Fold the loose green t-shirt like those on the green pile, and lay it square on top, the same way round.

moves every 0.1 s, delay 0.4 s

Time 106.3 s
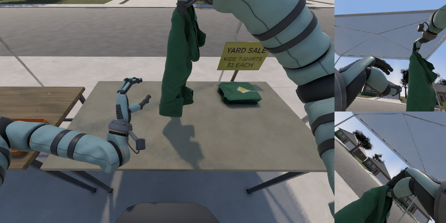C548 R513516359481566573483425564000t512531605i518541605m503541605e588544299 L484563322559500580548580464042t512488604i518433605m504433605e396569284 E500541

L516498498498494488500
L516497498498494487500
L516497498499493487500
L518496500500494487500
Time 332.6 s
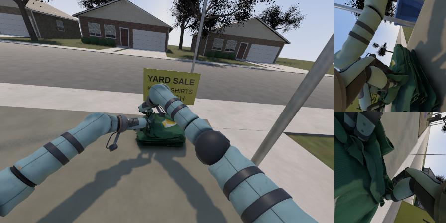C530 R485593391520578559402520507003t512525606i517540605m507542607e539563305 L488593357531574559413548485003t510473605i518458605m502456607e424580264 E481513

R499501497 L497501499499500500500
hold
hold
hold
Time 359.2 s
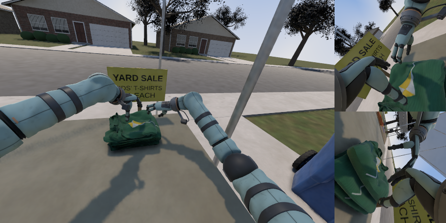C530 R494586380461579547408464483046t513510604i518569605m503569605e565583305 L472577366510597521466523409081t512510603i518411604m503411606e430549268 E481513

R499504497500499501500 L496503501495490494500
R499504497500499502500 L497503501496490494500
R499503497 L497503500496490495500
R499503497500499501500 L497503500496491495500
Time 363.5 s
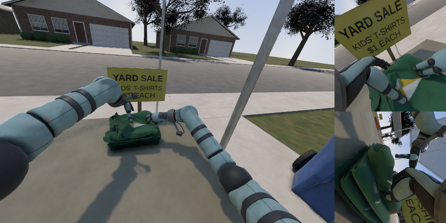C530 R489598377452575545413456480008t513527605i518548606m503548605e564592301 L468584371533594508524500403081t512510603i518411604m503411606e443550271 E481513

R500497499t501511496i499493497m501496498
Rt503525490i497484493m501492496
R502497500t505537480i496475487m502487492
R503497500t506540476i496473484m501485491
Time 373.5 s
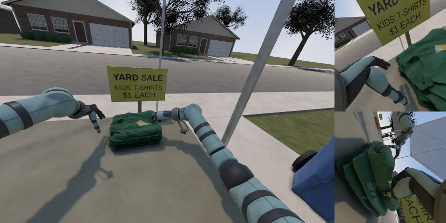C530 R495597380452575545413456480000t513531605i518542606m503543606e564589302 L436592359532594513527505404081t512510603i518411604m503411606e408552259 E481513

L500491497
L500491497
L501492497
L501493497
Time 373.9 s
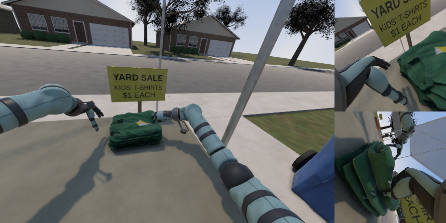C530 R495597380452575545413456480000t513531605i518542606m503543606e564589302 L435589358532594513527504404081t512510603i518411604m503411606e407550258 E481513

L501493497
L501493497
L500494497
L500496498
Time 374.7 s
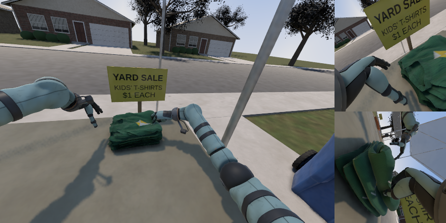C530 R495597380452575545413456480000t513531605i518542606m503543606e564589302 L435583357532594513527504404081t512510603i518411604m503411606e406548257 E481513

L501498500
hold
hold
hold
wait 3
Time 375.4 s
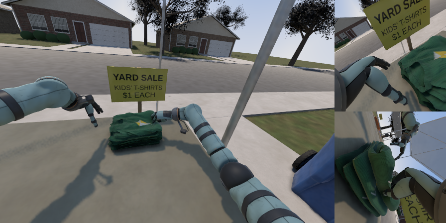C530 R495597380452575545413456480000t513531605i518542606m503543606e564589302 L436583358532594513527504404081t512510603i518411604m503411606e407548257 E481513

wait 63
R502498499
R503497499t504530485i497483491m501493495
R503496499t501505496i499506500m500509499
R503496500t500485499i500520500m500519499
R503497500t500479500i500523500m500518500
R503497499t500477501i499522499m500517500
R503497499t500488500i499510499
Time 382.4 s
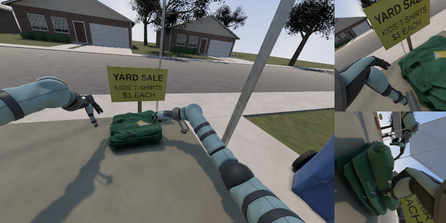C530 R495597380452575545413456480000t513531605i519543606m503544606e564589302 L436583358532594513527504404081t512510603i518411604m503411606e407548257 E481513

R503496499t500497500i499502500m500504500
R503496499i500499500m500501500
R502497499
R502497499
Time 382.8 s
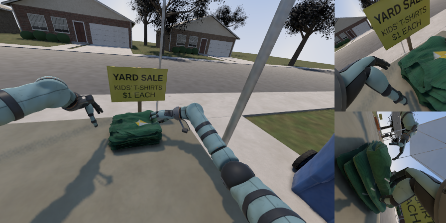C530 R496596381452575545413456480040t513513605i518567606m503564605e565589303 L436583358532594513527504404081t512510603i518411604m503411606e407548257 E481513

R503497499
R503497499
R502497499
R502497499
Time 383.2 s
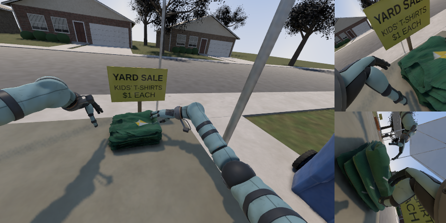C530 R497596381452575545413456480042t513512605i518567605m503566605e565588303 L436583358532594513527504404081t512510603i518411604m503411606e407548257 E481513

R502497499
R501495499
R501493499
R502491499
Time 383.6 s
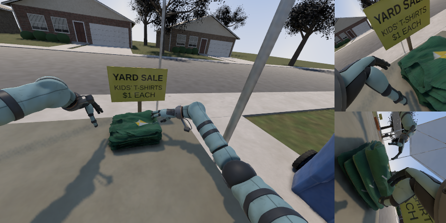C530 R498595382452575545413456480042t513512605i518567605m503566605e566588303 L436583358532594513527504404081t512510603i518411604m503411606e407548257 E481513

R503489499
R503487499
R503487499
R503486498500500499500
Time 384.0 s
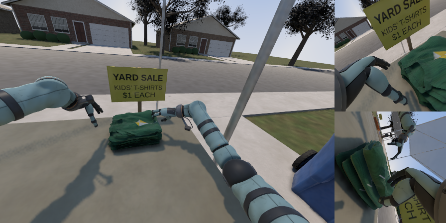C530 R499593382452575545413456480042t513512605i518567605m503566605e566587303 L436583358532594513527504404081t512510603i518411604m503411606e407548257 E481513

R502485498501501497500
R501485498501503493500
R501485498500503491500
R501485497500503491500
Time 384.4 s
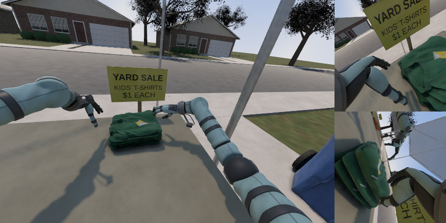C530 R500589383452575545412456480042t513512605i518567605m503566605e566584304 L436583358532594513527504404081t512510603i518411604m503411606e407548257 E481513

R500485497501503491500
R500487497501503492500
R499488497501502493500
R500490498501502494500
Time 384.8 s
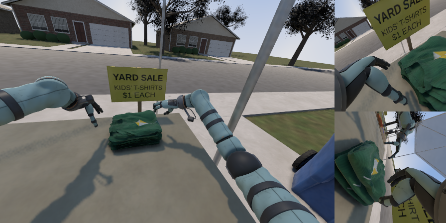C530 R501583382462580547408466483042t513512605i518567605m503566605e567580305 L436583358532594513527504404081t512510603i518411604m503411606e407548257 E481513

R500492498500502496500
R500495498500501498500
hold
hold
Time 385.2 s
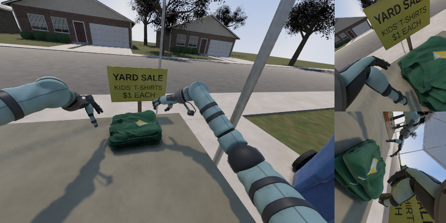C530 R501578382473583549404477486042t513512605i518567605m503566605e567575307 L436583358532594513527504404081t512510603i518411604m503411606e407548257 E481513

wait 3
Rt500499500i500502500
Rt500489501i500514499m500508500
Rt499474497i500529493m500519498
Rt500463488i500533489m500534491
Rt498468486i500529487m500537486
Rt500479486i500519489
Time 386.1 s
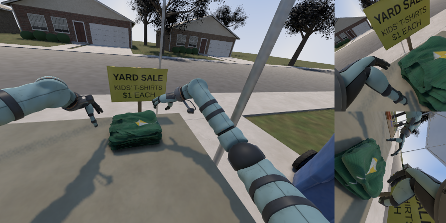C530 R502577382476583550403480488042t513512605i518567605m503566605e567573307 L436583358532594513527504404081t512510603i518411604m503411606e407548257 E481513

hold
Ri500504497
hold
hold
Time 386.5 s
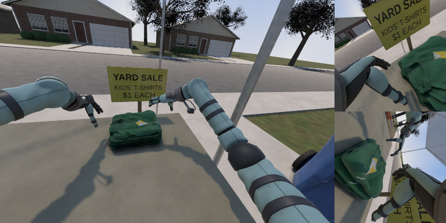C530 R502577382476583550403480488080t512478597i518600596m503597599e567573307 L436583358532594513527504404081t512510603i518411604m503411606e407548257 E481513

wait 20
R499498498499503500500
R498497497497505500500
R498497497497506501500
R498498498497508501500
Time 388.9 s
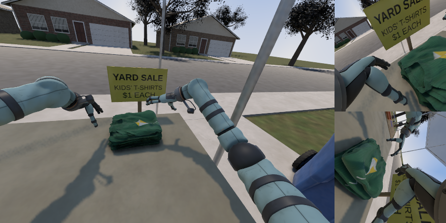C530 R502577382476583550403480488080t513469589i518610590m503610591e567573307 L436583358532594513527504404081t512510603i518411604m503411606e407548257 E481513

R498498498496509501500
R497497497495509501500
R496497497495510501500
R496498498495511501500
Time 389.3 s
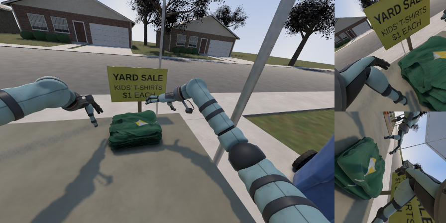C530 R501577382480585548402479496080t513469589i518610590m503610591e567573307 L436583358532594513527504404081t512510603i518411604m503411606e407548257 E481513

R497498497495512501500
R497497497494513502500
R496497498494513502500
R496498498494514501500
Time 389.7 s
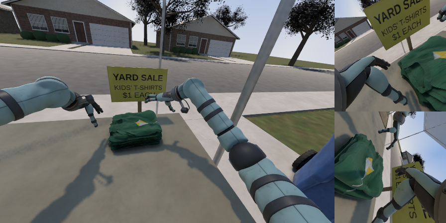C530 R500577381486589544403478513080t513469589i518610590m503610591e568572307 L436583358532594513527504404081t512510603i518411604m503411606e407548257 E481513

R496498497493515501500
R496498497493515502500
R496498498493515502500
R496498498493515502500
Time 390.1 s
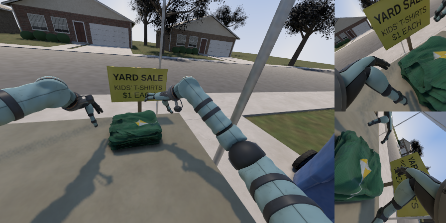C530 R498577381492592538408478534080t513469589i518610590m503610591e567571307 L436583358532594513527504404081t512510603i518411604m503411606e407548257 E481513

R497499497493514501500
R497500497494512501500
R497499498496509501500
R498500498497507501500
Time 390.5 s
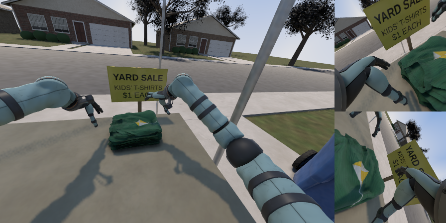C530 R496577380497596529420481557080t513469589i518610590m503610591e565569308 L436583358532594513527504404081t512510603i518411604m503411606e407548257 E481513

R498501497497507501500
R498501498497506500500
R498501498497506500500
R498502498497506501500
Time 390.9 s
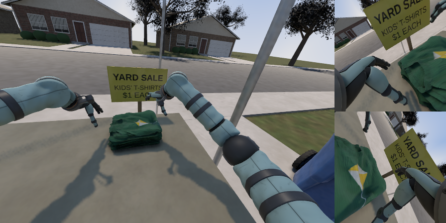C530 R495577379500598521431485571080t513469589i518610590m503610591e561567308 L436583358532594513527504404081t512510603i518411604m503411606e407548257 E481513

R498503498498506501500
R499502498498506500500
R500502498497506500500
R499502498497506501500e494496500
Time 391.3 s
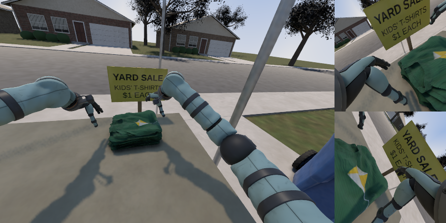C530 R494579379501599516438488578080t513469589i518610590m503610591e559566308 L436583358532594513527504404081t512510603i518411604m503411606e407548257 E481513

R499503498497506501500
R500502498498506501500
R500502498498505501500
R500503499498505500500
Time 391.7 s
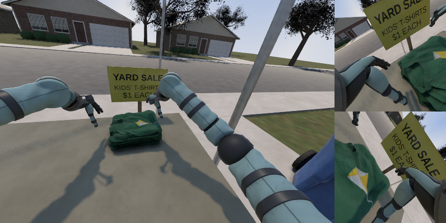C530 R494581379502599511446491584080t513469589i518610590m503610591e557566308 L436583358532594513527504404081t512510603i518411604m503411606e407548257 E481513

R500503499498505500500
R500502498497505501500
R500502498498504501500
R500502498498504500500
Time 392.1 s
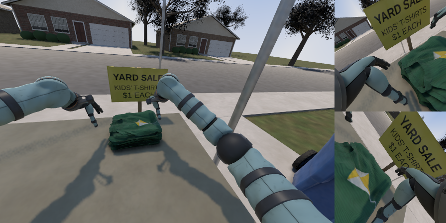C530 R493583379501600507454494588080t513469589i518610590m503610591e556566308 L436583358532594513527504404081t512510603i518411604m503411606e407548257 E481513

R500502498498504500500
R500501498499503500500
R500501498499503500500
R500501499498503501500
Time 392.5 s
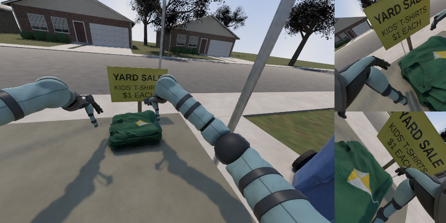C530 R493585379501600504460497592080t513469589i518610590m503610591e554566308 L436583358532594513527504404081t512510603i518411604m503411606e407548257 E481513

R500501499499503501500
R501500498499502500500
hold
hold
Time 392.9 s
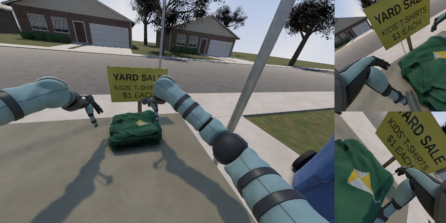C530 R493586378501600501465499594080t513469589i518610590m503610591e553565308 L436583358532594513527504404081t512510603i518411604m503411606e407548257 E481513

R500498498
R500500498
R501502498
R501503498
R501503499
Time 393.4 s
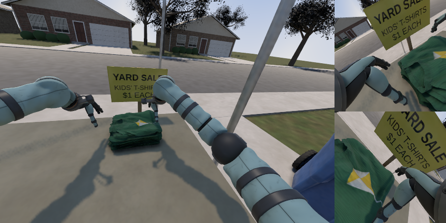C530 R493587378500600500467501594080t513469589i518610590m503610591e552565308 L436583358532594513527504404081t512510603i518411604m503411606e407548257 E481513

R501504499
R501504498
R501503498
R501503498
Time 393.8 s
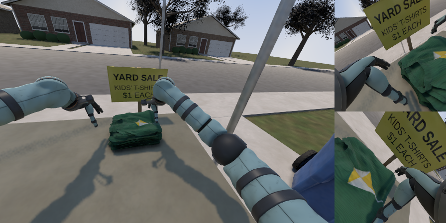C530 R493588378500600500467500594080t513469589i518610590m503610591e552566308 L436583358532594513527504404081t512510603i518411604m503411606e407548257 E481513

R501503498
R501503498
R501504498
R501504499
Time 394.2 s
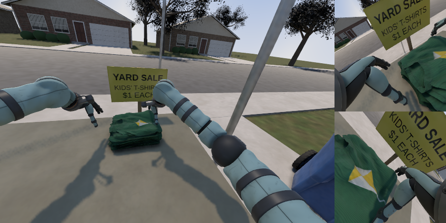C530 R493591379500600500467501594080t513469589i518610590m503610591e553567308 L436583358532594513527504404081t512510603i518411604m503411606e407548257 E481513

R501504499
R501503498
R501503498
R501503498
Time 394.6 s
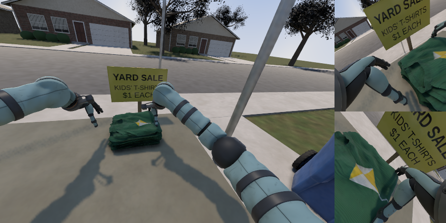C530 R493593379500600500467500594080t513469589i518610590m503610591e553569307 L436583358532594513527504404081t512510603i518411604m503411606e407548257 E481513

R500503498
R500504498
R501504498
R501503498
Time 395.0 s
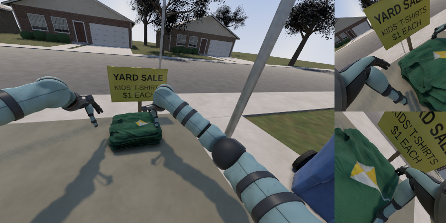C530 R493595379500600500467501594080t513469589i518610590m503610591e554570307 L436583358532594513527504404081t512510603i518411604m503411606e407548257 E481513

R501503499
R501504499
R501504498
R501503498
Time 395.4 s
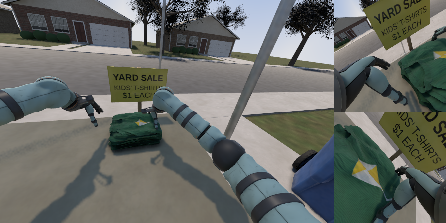C530 R493598379500600500467500594080t512469589i518610590m503610591e554571307 L436583358532594513527504404081t512510603i518411604m503411606e407548257 E481513

R501502498
hold
Rm500500499
hold
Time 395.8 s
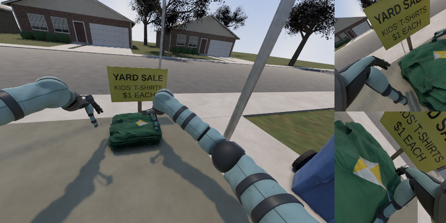C530 R493600379500600500467501594080t513469589i518610590m503611591e554573307 L436583358532594513527504404081t512510603i518411604m503411606e407548257 E481513

Rt501500500
hold
hold
R501499499
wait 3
Rt499500500
hold
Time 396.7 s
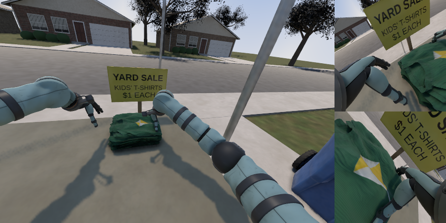C530 R493601379500600500467500594080t513469589i518610590m503611590e554573307 L436583358532594513527504404081t512510603i518411604m503411606e407548257 E481513

hold
hold
hold
hold
Rt500499499
hold
Rt501500500
hold
hold
Rt499500500
Rt499500500
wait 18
R501499498
R501500498
R501502498
R501502498
R501502499
R500503499m500500501
R500502498
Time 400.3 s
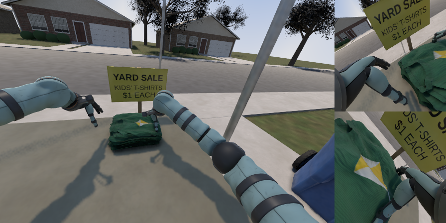C530 R493601379500600500467500594080t513469589i518610590m503611590e554573307 L436583358532594513527504404081t512510603i518411604m503411606e407548257 E481513

hold
R501499498
Ri500499500
hold
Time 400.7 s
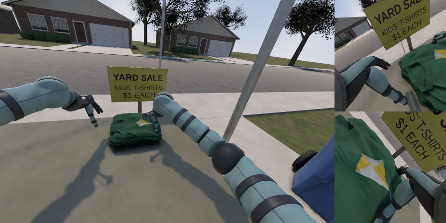C530 R493603379501600500467501594080t513469589i518610590m503611590e554574307 L436583358532594513527504404081t512510603i518411604m503411606e407548257 E481513

hold
R500495499 L501497497501501500500
R500491499 L501495496501503501500
R500488499t501500500 L500494494500503502500
R500487499 L499494493500503502500
R500485499t500501500 L500493493501504502500
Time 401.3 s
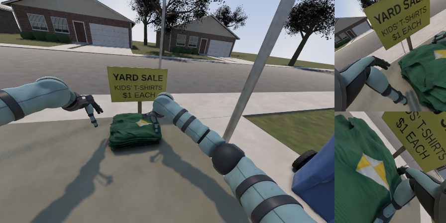C530 R493603379500600500467501594080t513469589i518610589m503611591e555575307 L436583358532594513527505404081t512510603i518411604m503411606e407548257 E481513

R500483498t499500500 L500492493501505502500
R501482498t499500500 L499492491500505503500
R502481497 L500492490500505503500
R503480496 L500491490501505502500
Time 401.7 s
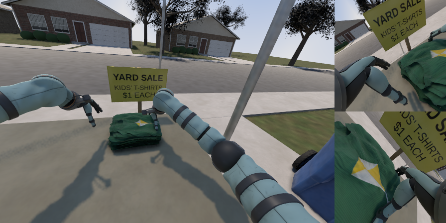C530 R493598379500600500467501594080t513469589i518610589m503611591e554572307 L436582356530595512522506403081t512510603i518411604m503411606e405547256 E481513

R503480495 L499490489501505503500
R503479493 L499490487501505503500
R504478492 L499490486501505503500
R506478490 L500491485500506503500
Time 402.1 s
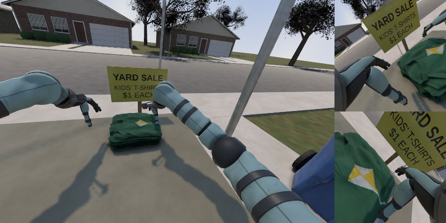C530 R494591379500600500467500594080t512469589i518610589m503611591e553569307 L435579352527596511514507401081t512510603i518411604m503411606e403546254 E481513

R508478489 L500491485500506503500
R508479487e508492501 L500490484500506503500
R509480485e510492501 L500490483501506503500e494495492
R510481484500499500500 L500491482501506503500
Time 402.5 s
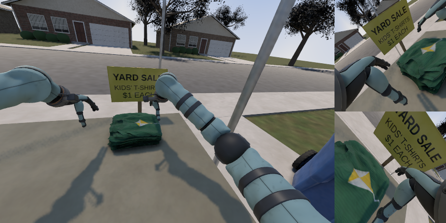C530 R495582376500600500467500594080t512469589i518610589m503611591e555565308 L434575347523597511506510401081t512510603i518411604m503411606e399544250 E481513

R510482483501498501500 L500492482500506503500
R510485482501496501500 L501493482500506503500
R511486481501495500500 L502493482500506503500
R511488481501494500500 L501493482500506503500
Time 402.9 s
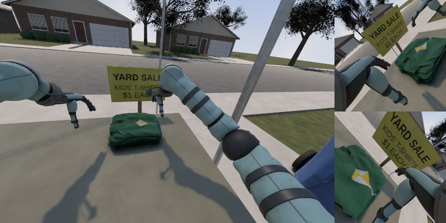C530 R499574371500600500467500594080t512469589i518610589m503611591e560562308 L434571340519598510496511401081t512510603i518411604m503411606e396542246 E481513

R511489480501494501500 L501493482501506503500
R511491479501495501500 L502494482501505503500
R511492480501495501500 L502495483500505503500
R511493480500495501500 L502495483500505503500
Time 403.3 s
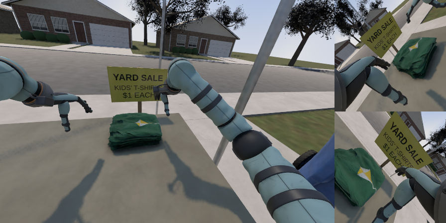C530 R503568363499600503461497592080t512469589i518610589m503611591e567562308 L434569333515598509486511402081t512510603i518411604m503411606e392540241 E481513

R511494480500495501500 L502496484500505503500
R510495481501495501500 L502496484500505502500
R510496481501495500500 L502496485500505502500
R510496482501495500500 L502496486501504502500
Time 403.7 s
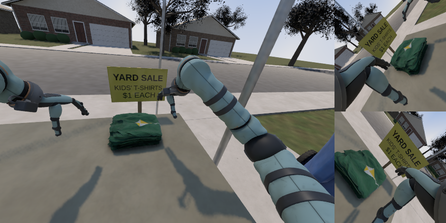C530 R508565355498600505454495588080t512469589i518610589m503611591e576562307 L434567326511599509478511403081t512510603i518411604m503411606e389539236 E481513

R509497483500496501500 L502497486501504502500
R508497484500497501500 L502497487500504502500
R508497485501497500500 L502497489500504502500
R507497486501496500500e507504497 L502497490500503502500
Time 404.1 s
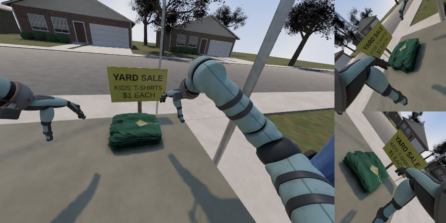C530 R512563347496600506447493585080t512469589i518610589m503611591e584562305 L435566319508599509470511405081t512510603i518411604m503411606e386538232 E481513

R506497488e504505498 L501497490500503502500
R505498489500498500500e506503497 L501497491
R504498490500498500500 L501497493500502501500
R503498494 L501498495
